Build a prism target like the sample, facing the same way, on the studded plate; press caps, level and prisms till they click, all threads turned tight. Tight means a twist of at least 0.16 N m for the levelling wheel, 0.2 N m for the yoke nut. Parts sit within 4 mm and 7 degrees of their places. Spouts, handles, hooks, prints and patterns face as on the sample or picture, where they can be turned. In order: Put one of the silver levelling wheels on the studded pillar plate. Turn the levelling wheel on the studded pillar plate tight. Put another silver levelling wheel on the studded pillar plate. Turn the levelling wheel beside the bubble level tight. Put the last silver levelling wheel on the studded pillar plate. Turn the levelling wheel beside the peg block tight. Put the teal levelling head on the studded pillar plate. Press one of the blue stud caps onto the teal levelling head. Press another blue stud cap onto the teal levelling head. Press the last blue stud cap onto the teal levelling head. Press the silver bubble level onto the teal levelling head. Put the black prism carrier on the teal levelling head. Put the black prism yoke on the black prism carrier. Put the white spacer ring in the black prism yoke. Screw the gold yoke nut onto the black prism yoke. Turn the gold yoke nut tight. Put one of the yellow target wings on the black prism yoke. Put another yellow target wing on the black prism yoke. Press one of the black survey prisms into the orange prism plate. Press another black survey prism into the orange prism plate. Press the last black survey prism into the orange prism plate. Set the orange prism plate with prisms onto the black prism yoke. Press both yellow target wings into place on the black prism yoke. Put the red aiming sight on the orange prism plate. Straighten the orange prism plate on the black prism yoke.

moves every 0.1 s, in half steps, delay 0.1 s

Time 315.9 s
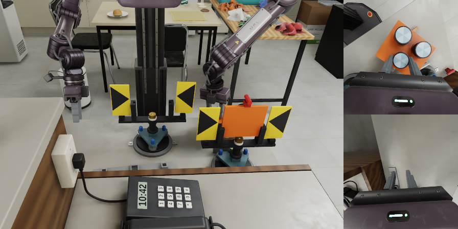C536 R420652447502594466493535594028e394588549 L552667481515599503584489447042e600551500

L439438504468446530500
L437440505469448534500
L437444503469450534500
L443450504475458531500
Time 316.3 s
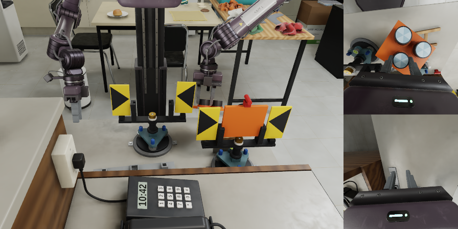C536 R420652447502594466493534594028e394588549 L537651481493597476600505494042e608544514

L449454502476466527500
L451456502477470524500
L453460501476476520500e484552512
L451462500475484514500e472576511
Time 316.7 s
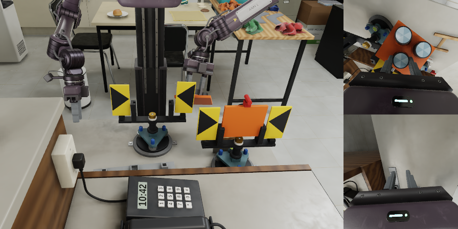C536 R420652447502594466493535594028e394588549 L525641481484588454594528520042e609546520

L451460502474486512500e462588511
L451460502472486513500e451594518
L442456498466490506500e432608535
L429446495459494500500e411614557
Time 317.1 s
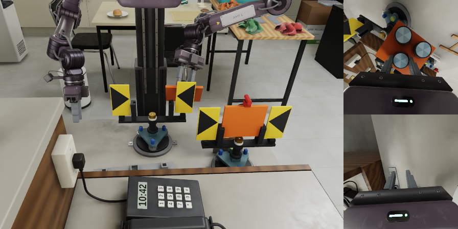C536 R420652447502594466493534594028e394588549 L515633480482575436587542525042e601564523

L420442493456494498500e401604584
L409436483452494497500e390586597
L406434469452494495500e387566585
L423450453460496497500e408542555
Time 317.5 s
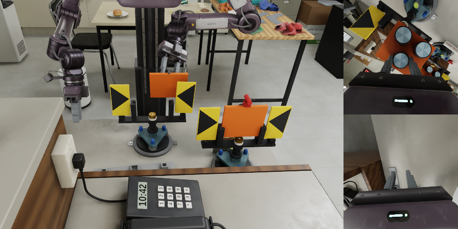C536 R420652447502594466493534594028e394588549 L501622478486555418586548517042e580586540

L446474447469500501500e441524527
L471496464482502500500e472510513
L490510484e490502509
L497508497496502501500e499500506
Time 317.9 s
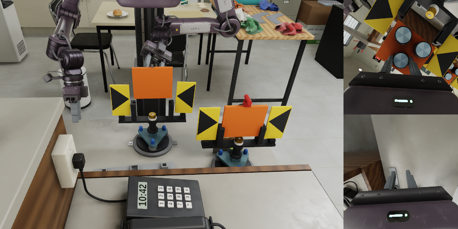C536 R419652447502594466493534594028e394588548 L487614468489531406586550506042e566592548

hold
hold
hold
hold
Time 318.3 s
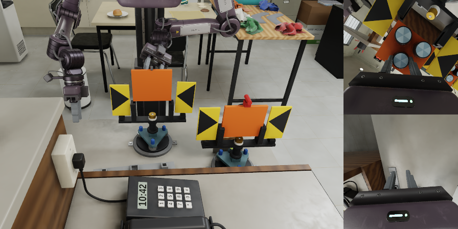C536 R420652447502594466493535594028e394588549 L486616467488530405586550505042e565592549

hold
hold
L501496504
hold
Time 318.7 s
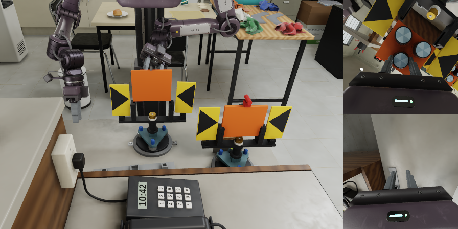C536 R420652447502594466493534594028e394588548 L486616466488530405586550505042e565592549

hold
L502496501
hold
L503504503498502500500
L505512505498504500500e512492507
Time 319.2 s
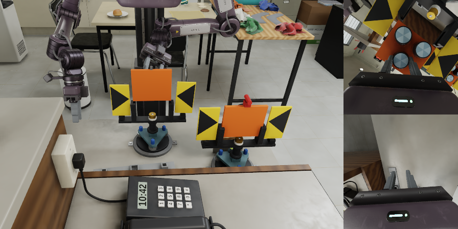C536 R420652447502594466493534594028e394588549 L486616466488530405586550505042e565592549

L505516505498504500500e511492512
L503514505e503496514
L501508504e498498511
L500502502
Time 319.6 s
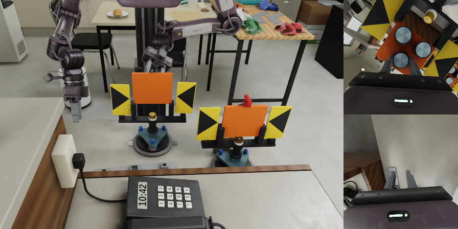C536 R420652447502594466493534594028e394588549 L487620467486529405586550503042e567591551

hold
hold
L500500502
L501512504
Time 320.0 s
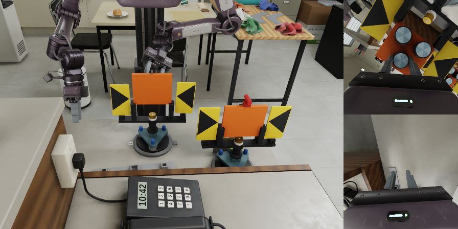C536 R420652447502594466493534594028e394588548 L486620467486529405586550503042e567591551

L501526504498498500500
L501532504500496500500
L501532504500496500500
L501526504500496500500
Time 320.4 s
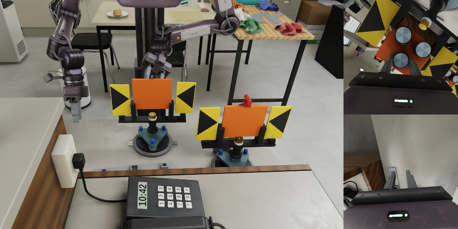C536 R420652447502594466493534594028e394588548 L486626467488530405586550504042e565592552

L501516504
L503506503
hold
hold
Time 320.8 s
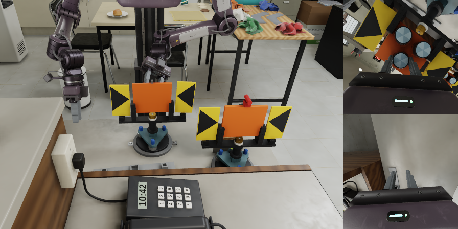C536 R420652447502594466493534594028e394588548 L486629467489529405586551506042e563592552

hold
L500500502502500500512
hold
hold
L503500503
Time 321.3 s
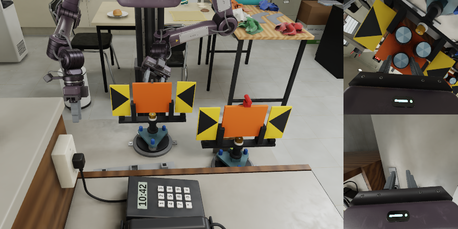C536 R420652447502594466493534594028e394588548 L486629467489530405586550506054e563592552

L501498514
L500496535
L497496548
L498496550e497488538
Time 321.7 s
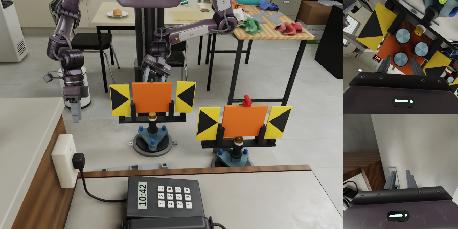C536 R420652447502594466493534594028e394588548 L486629472489530405586550506054e563592554

L499496537e494488536
L500496516
hold
hold
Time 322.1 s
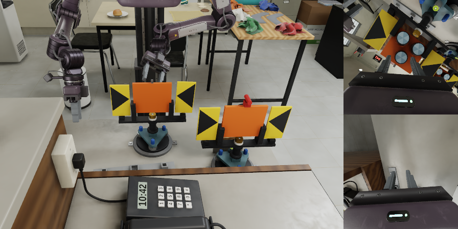C536 R420652447502594465493535594028e394588548 L485629478489530405586550506054e562590560

hold
hold
hold
L503500503
hold
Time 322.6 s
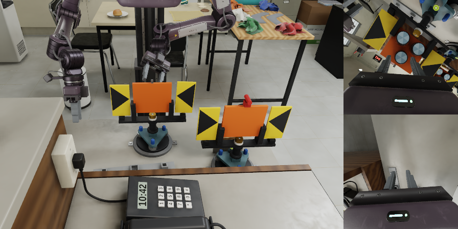C536 R420652447502594466493534594028e394588548 L486629478489530405586550506054e562590560

hold
hold
R509474504504500493500 L503478503496506491480
R516454506509498487500e607548476 L503460505494512483500
R514464507510498489500e609544465 L505468505495512489500
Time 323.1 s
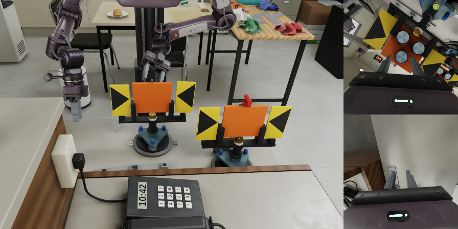C536 R420650447504594467494533594028e398590548 L486627478488529405588548504054e564589560

R512480505506498492500e578528465 L507484502497510495500
R509486504505500495500e559518465 L504490501497508497500
R509484494501500496500e516510465 L501492504498508499500
R511474477497498495500e420492466 L501492504498508499500
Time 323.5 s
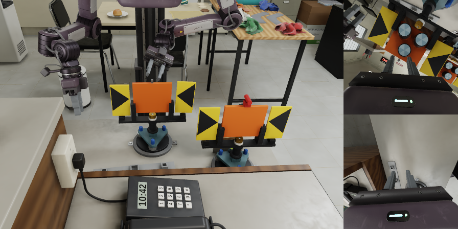C536 R423644448511595472495529596028e417597541 L487622478482528406591542495034e569588558

R511478485498498492500e346464467 L503490503498506499500
R508494517508498492500e328436468 L501490504498506499500
R504502534515498492500e369436470 L501492504498508499500
R506496523511500493500e432460475 L505492503498508499500
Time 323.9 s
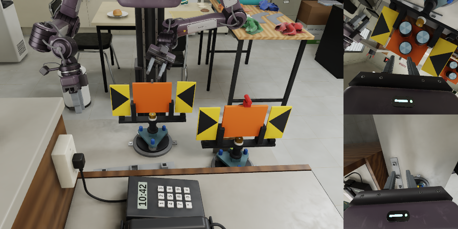C536 R425640446516595473495528596028e391590534 L487620479478527406591541490034e573586557

R513488509506500492500e469482481 L507492502498506499500
R514486507504498493500e479488480 L507492504498508499500
R510486506505498495500e479486482 L505492505498508499500
R507486504505498495500e479484482 L503492503498506499500
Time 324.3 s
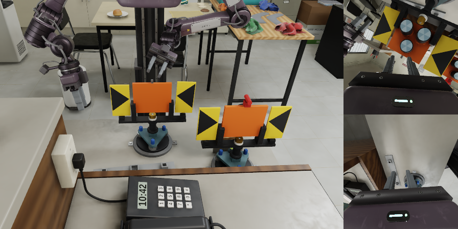C536 R427639450521596479496522597028e380584529 L488619479472526407590539484034e578584555

R509488504504498493500e479482482 L503490503497506497500
R518480508507498488500e469472473 L507488502497514497500
R541452517520496472500e446444445 L521478501498536499500
R563426524530494462500e444434431 L534470498499556496500
